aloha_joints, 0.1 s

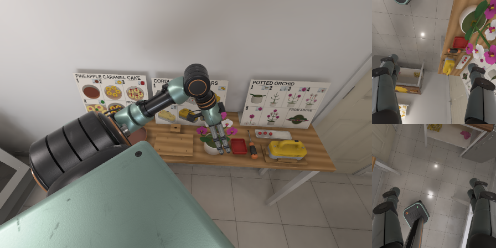R joints 43 92 120 -93 116 -42, 379 -496 640, 35 -30 -89, -45 -89 12, 126, tips 0 -75 146, 12 74 147, -12 74 147. L joints 6 46 132 64 -98 -95, 431 255 352, 28 -33 -90, 67 74 -6, 126, tips 0 75 146, 12 -74 147, -12 -74 147. Torso joints 925. Base. Head 50 50. Camera 101 58 833, 41 50 -77, 77 -64 0
[0.107, 0.798, 2.297, 1.122, -1.704, -1.652, 1.00, 0.000, 0.075, 0.146, 0.012, -0.074, 0.147, -0.012, -0.074, 0.147, 0.759, 1.612, 2.100, -1.625, 2.023, -0.738, 1.00, 0.000, -0.075, 0.146, 0.012, 0.074, 0.147, -0.012, 0.074, 0.147, 0.925, 0.000, 0.000, 0.000, 0.877, 0.872]

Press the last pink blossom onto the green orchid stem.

[0.109, 0.797, 2.293, 1.126, -1.706, -1.656, 1.00, 0.000, 0.076, 0.145, 0.012, -0.074, 0.147, -0.012, -0.074, 0.147, 0.764, 1.602, 2.100, -1.631, 2.033, -0.739, 1.00, 0.000, -0.075, 0.146, 0.012, 0.074, 0.147, -0.012, 0.074, 0.147, 0.925, 0.000, 0.000, 0.000, 0.875, 0.871]
